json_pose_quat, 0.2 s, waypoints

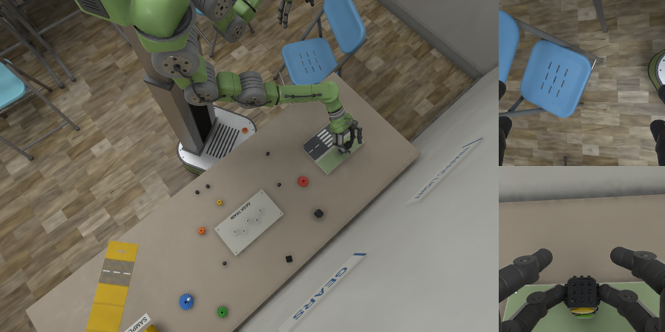R 670 -34 113, 68 -35 -64, -48 -88 -3, 49, tips 18 -33 147, 18 33 147, -18 21 145, -18 -22 146. L 262 427 212, 33 6 -94, -51 -83 -23, 126, tips 18 74 147, 18 -74 147, -18 -74 147, -18 74 147. Base. Camera 412 -575 1163, -9 28 -96, 93 36 2
{"right": {"position": [0.670, -0.034, 0.113], "rotation": [0.089, 0.876, -0.229, 0.414], "gripper": 0.049, "thumb": [0.018, -0.033, 0.147], "index": [0.018, 0.033, 0.147], "middle": [-0.018, 0.021, 0.145], "ring": [-0.018, -0.022, 0.146]}, "left": {"position": [0.262, 0.427, 0.212], "rotation": [0.078, -0.944, 0.285, -0.149], "gripper": 0.126, "thumb": [0.018, 0.074, 0.147], "index": [0.018, -0.074, 0.147], "middle": [-0.018, -0.074, 0.147], "ring": [-0.018, 0.074, 0.147]}, "base": [0.000, 0.000, 0.000]}

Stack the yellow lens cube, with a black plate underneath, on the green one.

{"right": {"position": [0.670, -0.034, 0.112], "rotation": [0.097, 0.878, -0.223, 0.412], "gripper": 0.050, "middle": [-0.018, 0.003, 0.139], "ring": [-0.018, -0.003, 0.139]}, "left": {"rotation": [0.078, -0.944, 0.285, -0.150]}}
